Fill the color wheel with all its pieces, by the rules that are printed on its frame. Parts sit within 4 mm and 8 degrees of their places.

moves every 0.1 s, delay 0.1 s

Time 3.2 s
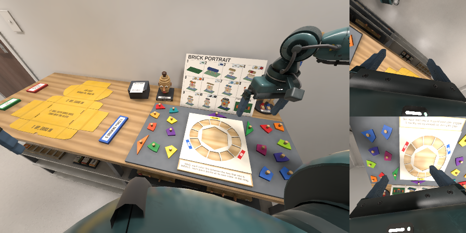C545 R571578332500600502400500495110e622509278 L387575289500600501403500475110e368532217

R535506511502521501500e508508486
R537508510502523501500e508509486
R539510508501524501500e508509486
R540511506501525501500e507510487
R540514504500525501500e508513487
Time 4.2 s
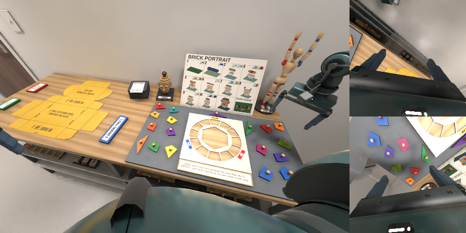C545 R610592339498600505431495572110e630521265 L387575289500600501403500474110e368532217

R526523496498518501500e503515498
R523522495498516500500e503514497
R520520496498515499500e502513500
R517518496498513499500e501510501
R514517496498511500500e501509501
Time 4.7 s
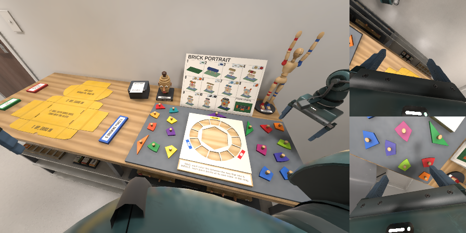C545 R622603337499600502457497590110e632529264 L387575289500600501403500474110e368532217

R511514497499508500500e501508501
R508510498499506499500e501507501
R506507498499505499500
R503504499
hold
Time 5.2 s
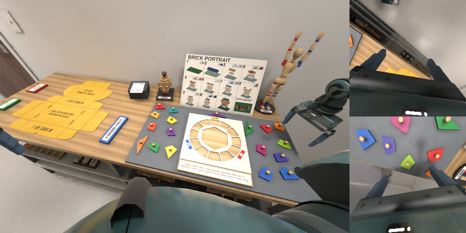C545 R627609336500600500468500595110e632533264 L387576289500600501403500475110e368532217

R501500500500500500500
hold
R500500500
R500500500500500500460
R500503500500500500460
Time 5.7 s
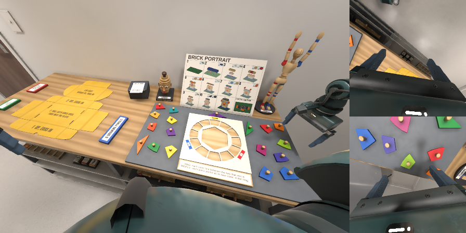C545 R627610336500600500469500595110e632533264 L387576289500600501403500474110e368532217

R500506500500500500460
R499510500500500500460
R500513500500500500460
R500515500500500500460
R500515500500500499460
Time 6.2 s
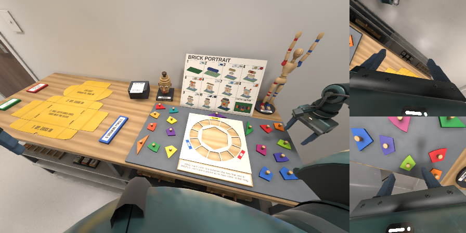C545 R627615336500600500469500595066e632534265 L387576289500600501403500474110e368532217

R500514500500500499467
R500512500
R500509500
R500506500
hold
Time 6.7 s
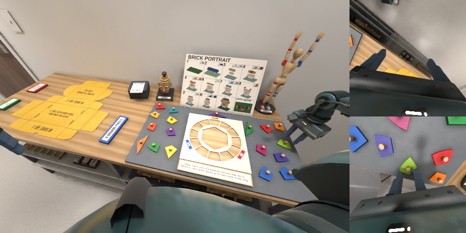C545 R627621336500600500469500595028e631535267 L387576289500600501403500474110e368532217

hold
hold
R499501500
R497503499
R496506499
R496508499
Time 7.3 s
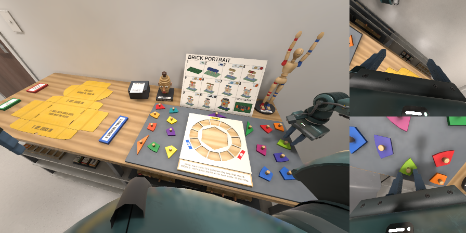C545 R626622335501600500469500595028e631536268 L387576289500600501403500474110e368532217

R497511499
R499513500500500501489
R500511500
R500507500
hold
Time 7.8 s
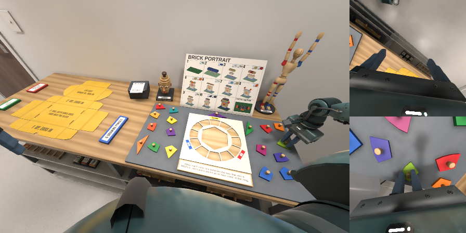C545 R626628335500600500469500595017e631537269 L387576289500600501403500475110e368532217

hold
R500500500500500500482
hold
hold
hold
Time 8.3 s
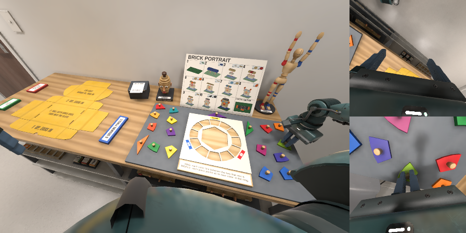C545 R626628335500600500469500595011e631537269 L387576289500600501403500474110e368532217

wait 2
R497494501500503500500
R491487503500507500500
R477481509500518500500
R462480514500529500500
R448486519500539500500
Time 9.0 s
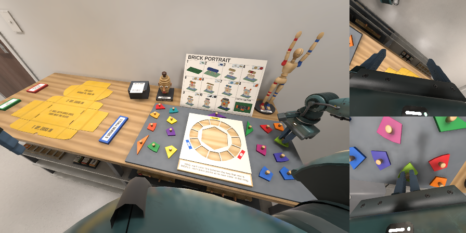C545 R619622338500600500487500599011e631537269 L387576289500600501403500474110e368533217

R440493522500545500500
R435498523500549501500
R434500524502550501500
R433500525503551502500
R433500525503552503500
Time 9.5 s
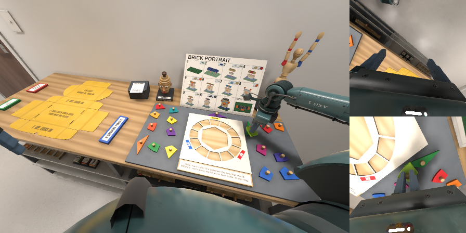C545 R586619349500600502565499576011e625547283 L387576289500600501403500474110e368532217

R432500526503553504500
R431501526504553504500
R435500524504550505500e464518535
R442500521503545505500
R456501517503534505500
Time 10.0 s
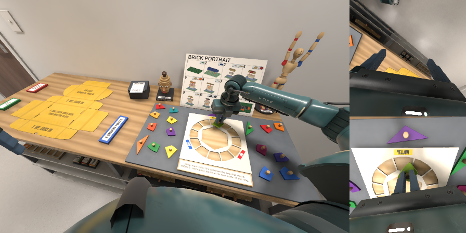C545 R551619361497600509600503494011e608560303 L387576289500600501403500475110e368532217

R471502511503522504500
R486503505503512503500
R496505502
hold
R500502500
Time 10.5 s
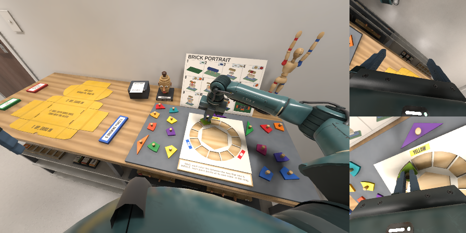C545 R540620365495599514593509466011e599564309 L387575289500600501403500475110e368532217

R500501500
hold
hold
R498500503501501500500
R496500505
R497502504
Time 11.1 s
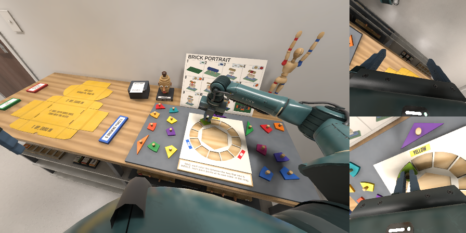C545 R540621366495599515593509465011e599564309 L387575289500600501403500475110e368532217

R499504501
R501505499
R501504498
R501503496
R501502495498500500500
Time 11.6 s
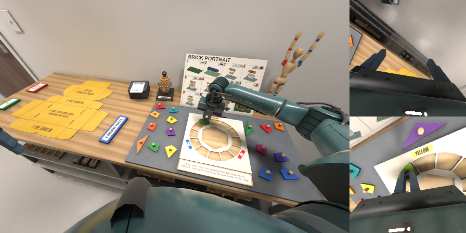C545 R539623366495599515593510465011e598565309 L387575289500600501403500474110e368532217

R501502496495500499500
R500502499492499497500
R500503500490500496500
R500503501490500497500
hold
